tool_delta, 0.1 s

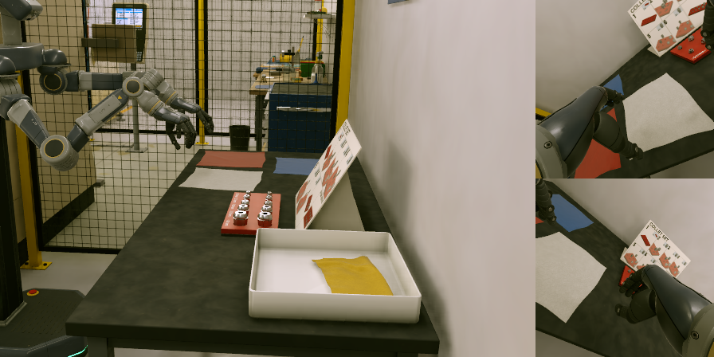R -264 392 1777, 21 98 -1, 98 -21 -5, 22, tips 15 28 124, 21 65 126, 4 65 125, -12 65 121, -27 68 109. L -254 391 1981, 21 98 -1, -98 21 5, 96, tips 15 12 123, 21 -106 124, 4 -106 125, -12 -107 121, -28 -104 102. Base. Camera 554, 1 27 96, 100 -2 0

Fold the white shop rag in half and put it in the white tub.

R503500504501500500495t500504500i500495500m500496500r500497500l500497500 L497500504499500500498t500490502i500507501m500504500r500504500l500503502 B500500500
